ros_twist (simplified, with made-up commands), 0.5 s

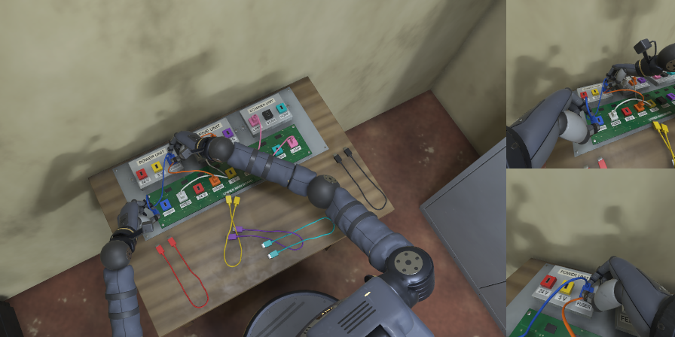R 769 -20 67, 14 55 -82, 97 -23 1, 2, tips 17 36 123, 16 61 125, 6 45 62, -10 43 56, -22 42 50. L 633 135 146, -11 -54 -83, -98 21 0, 3, tips 16 -34 124, 16 -59 125, 6 -45 62, -11 -42 56, -22 -42 51. Base. Camera 195 187 1489, 25 -25 -94, -65 -76 3

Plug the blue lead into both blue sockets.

right_twist: {linear: {x: -0.001, y: 0.001, z: -0.012}, angular: {x: -0.03, y: 0.00, z: 0.03}}
right_gripper: {position: 0.000}
right_thumb: {thumb_x: 0.000, thumb_y: 0.000, thumb_z: 0.000}
right_index: {index_x: 0.000, index_y: 0.000, index_z: 0.000}
right_middle: {middle_x: 0.000, middle_y: 0.000, middle_z: 0.000}
right_ring: {ring_x: 0.000, ring_y: 0.000, ring_z: 0.000}
right_little: {little_x: 0.000, little_y: 0.000, little_z: 0.000}
left_twist: {linear: {x: 0.000, y: 0.000, z: 0.000}, angular: {x: 0.00, y: 0.00, z: 0.00}}
left_gripper: {position: 0.000}
left_thumb: {thumb_x: 0.000, thumb_y: 0.000, thumb_z: 0.000}
left_index: {index_x: 0.000, index_y: 0.000, index_z: 0.000}
left_middle: {middle_x: 0.000, middle_y: 0.000, middle_z: 0.000}
left_ring: {ring_x: 0.000, ring_y: 0.000, ring_z: 0.000}
left_little: {little_x: 0.000, little_y: 0.000, little_z: 0.000}
cmd_vel: {linear: {x: 0.000, y: 0.000}, angular: {z: 0.000}}
